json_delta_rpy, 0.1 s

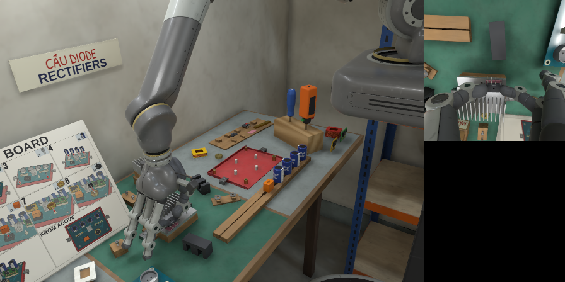R 447 375 46, 0 -3 -100, 4 100 -3, 22, tips 0 -25 158, 30 101 174, 0 21 160, -30 109 169. Base. Camera -41 796 570, 56 -70 -44, -80 -60 -7

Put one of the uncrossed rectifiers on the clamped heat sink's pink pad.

{"arm": {"grip": 0.05}}
